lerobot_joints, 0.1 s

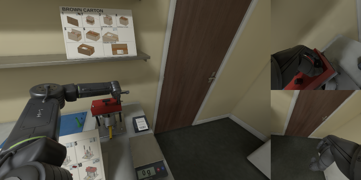R joints 128 68 -109 119 82 -74 52, 493 -270 434, 0 0 -100, 100 0 0, 17, tips 14 19 90, 14 60 91, 5 37 63, -9 34 55, -18 33 50. L joints 102 67 -115 92 57 -65 79, 568 449 255, -1 0 -100, -74 -67 1, 25, tips 13 -20 104, 20 -57 106, 6 -57 105, -9 -33 55, -18 -33 50. Torso joints 821. Base. Head 30 31. Camera 132 45 714, 74 43 -52, 50 -87 0
{"right_j1.pos": 128.1, "right_j2.pos": 67.9, "right_j3.pos": -108.7, "right_j4.pos": 118.6, "right_j5.pos": 81.7, "right_j6.pos": -74.1, "right_j7.pos": 51.7, "right_grip.pos": 21, "right_thumb_x.pos": 13.7, "right_thumb_y.pos": 18.9, "right_thumb_z.pos": 90.4, "right_index_x.pos": 13.9, "right_index_y.pos": 59.7, "right_index_z.pos": 91.2, "right_middle_x.pos": 5.0, "right_middle_y.pos": 36.6, "right_middle_z.pos": 62.6, "right_ring_x.pos": -8.7, "right_ring_y.pos": 34.0, "right_ring_z.pos": 55.4, "right_little_x.pos": -18.0, "right_little_y.pos": 32.6, "right_little_z.pos": 50.2, "left_j1.pos": 102.5, "left_j2.pos": 66.7, "left_j3.pos": -115.0, "left_j4.pos": 92.2, "left_j5.pos": 57.4, "left_j6.pos": -65.2, "left_j7.pos": 78.6, "left_grip.pos": 31, "left_thumb_x.pos": 13.3, "left_thumb_y.pos": -19.6, "left_thumb_z.pos": 104.4, "left_index_x.pos": 20.1, "left_index_y.pos": -56.9, "left_index_z.pos": 105.7, "left_middle_x.pos": 5.6, "left_middle_y.pos": -57.3, "left_middle_z.pos": 105.5, "left_ring_x.pos": -8.8, "left_ring_y.pos": -33.4, "left_ring_z.pos": 55.1, "left_little_x.pos": -18.3, "left_little_y.pos": -32.8, "left_little_z.pos": 50.0, "t1.pos": 820.6, "forward.pos": 0.0, "left.pos": 0.0, "turn_left.pos": 0.0, "pan.pos": 29.9, "tilt.pos": 31.4}

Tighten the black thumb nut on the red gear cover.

{"right_j1.pos": 127.9, "right_j2.pos": 68.0, "right_j3.pos": -108.9, "right_j4.pos": 118.6, "right_j5.pos": 81.5, "right_j6.pos": -73.9, "right_j7.pos": 51.7, "right_grip.pos": 20, "right_thumb_x.pos": 13.7, "right_thumb_y.pos": 18.8, "right_thumb_z.pos": 90.5, "right_index_x.pos": 13.9, "right_index_y.pos": 59.8, "right_index_z.pos": 91.3, "right_middle_x.pos": 5.0, "right_middle_y.pos": 36.7, "right_middle_z.pos": 62.9, "right_ring_x.pos": -8.7, "right_ring_y.pos": 34.1, "right_ring_z.pos": 56.0, "right_little_x.pos": -17.8, "right_little_y.pos": 32.6, "right_little_z.pos": 50.6, "left_j1.pos": 102.3, "left_j2.pos": 72.9, "left_j3.pos": -114.3, "left_j4.pos": 89.4, "left_j5.pos": 74.7, "left_j6.pos": -44.6, "left_j7.pos": 31.5, "left_grip.pos": 10, "left_thumb_x.pos": 13.3, "left_thumb_y.pos": -32.6, "left_thumb_z.pos": 101.4, "left_index_x.pos": 19.1, "left_index_y.pos": -49.9, "left_index_z.pos": 103.7, "left_middle_x.pos": 4.6, "left_middle_y.pos": -51.3, "left_middle_z.pos": 103.5, "left_ring_x.pos": -8.8, "left_ring_y.pos": -33.4, "left_ring_z.pos": 53.1, "left_little_x.pos": -17.3, "left_little_y.pos": -32.8, "left_little_z.pos": 48.0, "t1.pos": 822.3, "forward.pos": -0.1, "left.pos": -0.1, "turn_left.pos": 0.0, "pan.pos": 29.8, "tilt.pos": 31.4}
